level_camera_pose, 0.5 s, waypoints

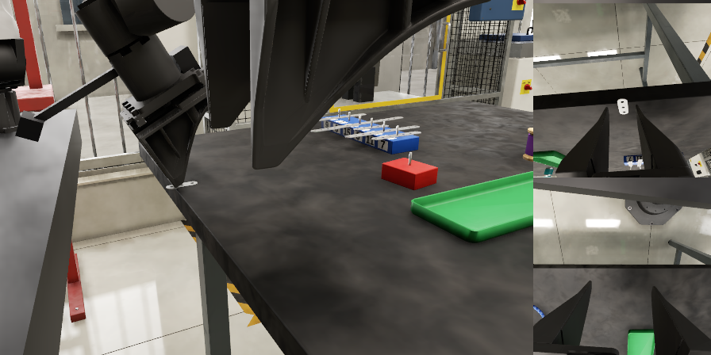R -15 50 223, -1 100 2, -35 -2 94, 75. L -116 167 492, 43 88 20, -43 0 90, 34. Camera 186, -1 34 94, 100 2 0
R496512306499600502465498594075 L471542373543588520457500590034

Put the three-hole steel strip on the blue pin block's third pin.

L470544373542588520457500590034
